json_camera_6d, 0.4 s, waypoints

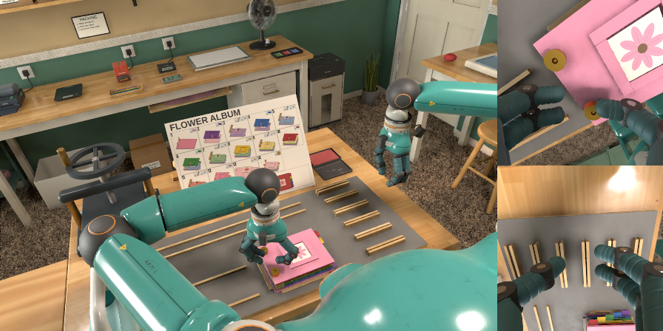R 369 26 941, 9 80 59, 34 54 -77, 30, tips 0 -24 145, 12 23 146, -12 23 147. L 51 228 847, 10 80 59, 96 9 -28, 27, tips 0 23 129, 12 -22 130, -12 -22 130. Base. Camera 1638, -10 -80 -59
{"right": {"position": [0.369, 0.026, 0.941], "rotation": [0.937, -0.269, 0.225, 0.339, 0.536, -0.773], "gripper": 0.030, "thumb": [0.000, -0.024, 0.145], "index": [0.012, 0.023, 0.146], "middle": [-0.012, 0.023, 0.147]}, "left": {"position": [0.051, 0.228, 0.847], "rotation": [0.276, -0.593, 0.756, 0.956, 0.087, -0.281], "gripper": 0.027, "thumb": [0.000, 0.023, 0.129], "index": [0.012, -0.022, 0.130], "middle": [-0.012, -0.022, 0.130]}, "base": [0.000, 0.000, 0.000]}

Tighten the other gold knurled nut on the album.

{"right": {"position": [0.369, 0.026, 0.941], "rotation": [0.937, -0.269, 0.225, 0.339, 0.536, -0.773], "gripper": 0.030, "thumb": [0.000, -0.024, 0.145], "index": [0.012, 0.023, 0.146], "middle": [-0.012, 0.023, 0.147]}, "left": {"position": [0.038, 0.208, 0.884], "rotation": [-0.038, -0.588, 0.808, 0.994, -0.104, -0.029], "gripper": 0.027, "thumb": [0.000, 0.023, 0.129], "index": [0.012, -0.022, 0.130], "middle": [-0.012, -0.022, 0.130]}, "base": [0.000, 0.000, 0.000]}
